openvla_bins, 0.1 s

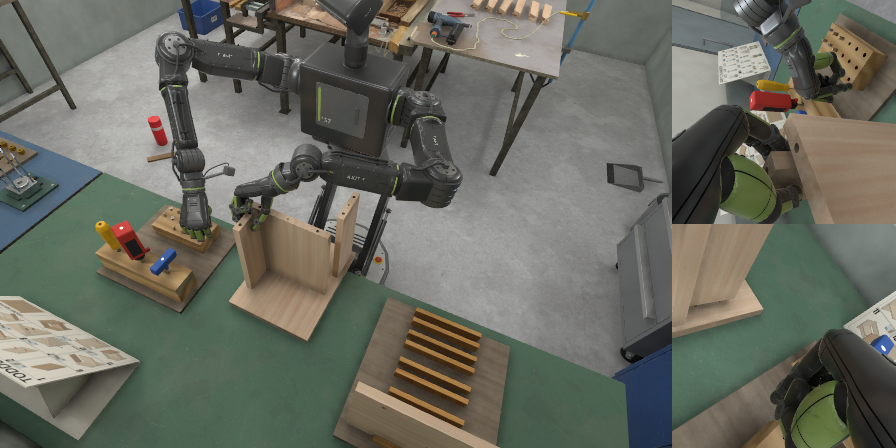R -370 35 1089, -1 64 77, 10 77 -63, 0, tips 21 44 80, 17 47 124, 6 44 75, -10 40 66, -22 39 60. L -212 -3 900, -31 89 34, 90 39 -20, 16, tips 14 -29 124, 24 -60 126, 6 -61 125, -11 -43 55, -22 -42 50. Base. Camera 1778, 6 -64 -77

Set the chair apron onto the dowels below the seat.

128 128 128 128 128 128 0 128 128 128 128 128 128 128 128 128 128 128 128 128 128 128 128 127 127 128 128 128 79 128 133 128 129 122 128 128 122 128 128 129 130 128 128 129 128 128 128
